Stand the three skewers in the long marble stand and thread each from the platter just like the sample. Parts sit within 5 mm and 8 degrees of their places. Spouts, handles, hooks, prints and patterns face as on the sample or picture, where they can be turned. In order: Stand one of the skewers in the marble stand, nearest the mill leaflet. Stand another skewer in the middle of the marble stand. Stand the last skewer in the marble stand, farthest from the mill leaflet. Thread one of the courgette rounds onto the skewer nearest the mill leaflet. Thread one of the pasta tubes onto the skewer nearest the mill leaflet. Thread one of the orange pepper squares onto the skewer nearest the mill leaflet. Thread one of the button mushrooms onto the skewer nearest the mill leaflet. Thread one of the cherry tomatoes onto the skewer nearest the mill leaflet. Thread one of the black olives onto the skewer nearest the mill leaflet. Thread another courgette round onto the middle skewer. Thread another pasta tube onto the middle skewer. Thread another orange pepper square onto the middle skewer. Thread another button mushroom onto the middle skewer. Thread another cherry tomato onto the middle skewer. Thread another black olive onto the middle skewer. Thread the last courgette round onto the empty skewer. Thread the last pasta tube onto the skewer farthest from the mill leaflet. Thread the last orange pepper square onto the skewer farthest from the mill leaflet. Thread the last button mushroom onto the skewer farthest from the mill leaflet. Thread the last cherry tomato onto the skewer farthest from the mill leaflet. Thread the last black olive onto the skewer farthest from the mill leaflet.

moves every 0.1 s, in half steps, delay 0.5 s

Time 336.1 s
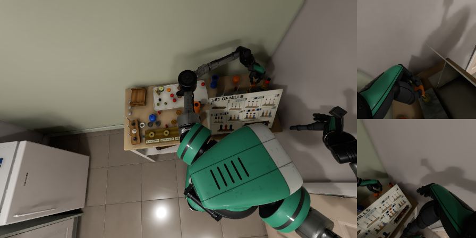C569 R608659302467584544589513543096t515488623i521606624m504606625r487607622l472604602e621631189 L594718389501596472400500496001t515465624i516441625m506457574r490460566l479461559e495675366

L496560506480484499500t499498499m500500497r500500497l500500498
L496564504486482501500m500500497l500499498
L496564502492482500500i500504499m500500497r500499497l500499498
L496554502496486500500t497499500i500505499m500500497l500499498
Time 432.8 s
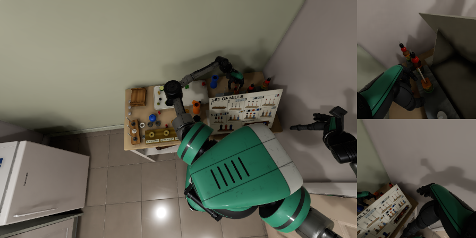C569 R608659302467584544589513543096t515488623i521606624m504606625r487607622l472604602e621631189 L569737396501596473401499490033t514486625i515421625m506455570r490459562l478461556e475691362

L393492487498464500500
L393498485498464498500r500501501l500500501
L393506483498464496500e432482407
L395514483498464496500e442490405
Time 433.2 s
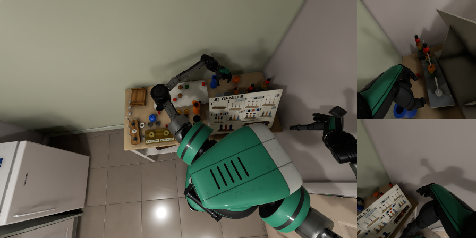C569 R608659302467584544589513543096t515488623i521606624m504606625r487607622l472604602e621631189 L548731400507596474407497464033t515487625i515420625m506456574r490459564l478461558e457687353

L397522485498464494500
L399530489498464492500
L404538492496464492500
L406546498496466492500
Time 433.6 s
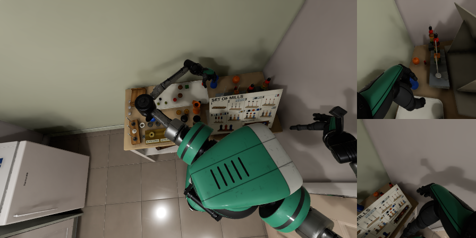C569 R608659302467584544589513543096t515488623i521606624m504606625r487607622l472604602e621631189 L526729397514596476420497440033t515487625i515420625m506456574r490459566l479461559e440682336

L410556506496466490500
L416562512493466488500
L425566517493468488500
L437566519496472490500
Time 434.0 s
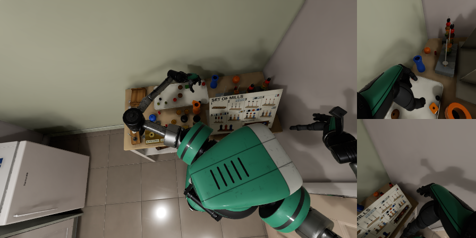C569 R608659302467584544589513543096t515488623i521606624m504606625r487607622l472604602e621631189 L504734394525595480439500421033t515487625i515420625m506456574r490460566l479461560e429680316

L461556514498482494500
L482540507498492498500
L496520502
hold
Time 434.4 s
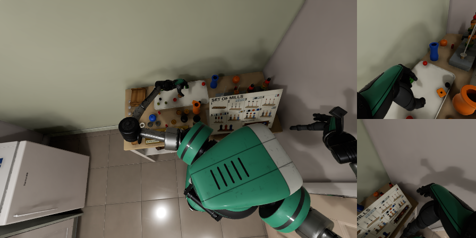C569 R608659302467584544589513543096t515488623i521606624m504606625r487607622l472604602e621631189 L485745395536592484461500408033t515487625i515420625m506456574r490460566l479461560e427679306

hold
L500498500
hold
hold
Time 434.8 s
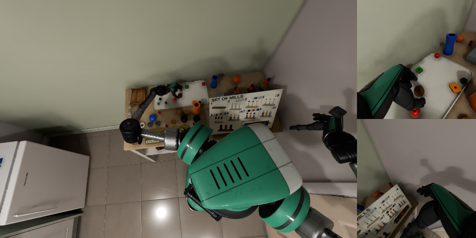C569 R608659302467584544589513543096t515488623i521606624m504606625r487607622l472604602e621631189 L476758398543589487474499403033t515487625i515420625m506456574r490460566l479461560e426683306

hold
L502516504t501495500i500505500
L504530506
L504530506502500500500t500495500i500505500
L500522504t500496500i500505500
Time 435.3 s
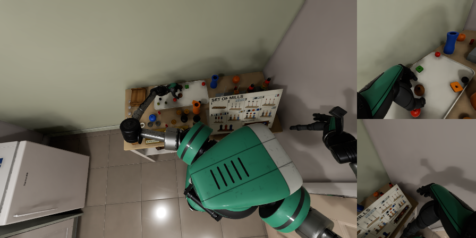C569 R608659302467584544589513543096t515488623i521606624m504606625r487607622l472604602e621631189 L476758398543589488474499403033t515487625i515420625m506456574r490460566l479461560e426683306

L500512500t500496500i500505500
Lt500496500i500505500
Lt499495500i500505500
Lt499495500i500505500
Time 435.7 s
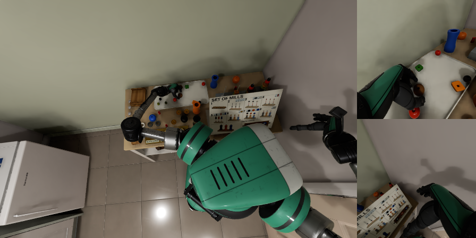C569 R608659302467584544589513543096t515488623i521606624m504606625r487607622l472604602e621631189 L477762398543589488474499403027t515483625i515425625m506456574r490460566l479461560e427684308

Lt499495500i500505500
L502500500t499496499i500503499
L500490500t499494499i500504499m500500498r500500498l500500498
L504472500t499492499i500506499m500500497r500500497
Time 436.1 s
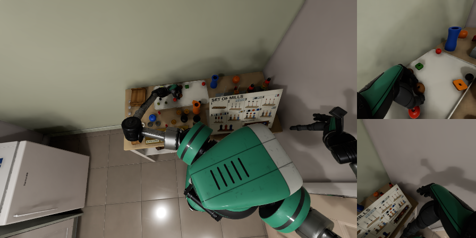C569 R608658302467584544589513543096t515488623i521606624m504606625r487607622l472604602e621631189 L476763398543590488474500403021t516479625i515431625m506456574r490460566l479461560e427685309

L520448499502506498500t500493499m500500497l501500497
L540432498502514498500t501494499m500500497r500500497e498496492
L564430499502522498500
L584436502504528498500m500500498r499499498l500499498
L596444504504530500500
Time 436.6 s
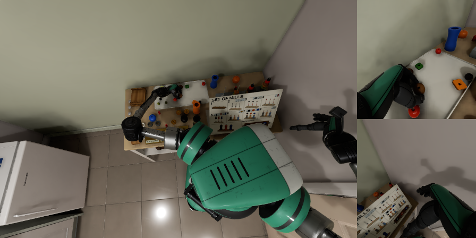C569 R608659302467584544589513543096t515488623i521606624m504606625r487607622l472604602e621631189 L477763399543590488474500403019t515478625i515432625m506456574r490460566l479461559e427685309

L598446506504530502500
L600448505502528504500
L600448505502528504500
L600450505502528504500
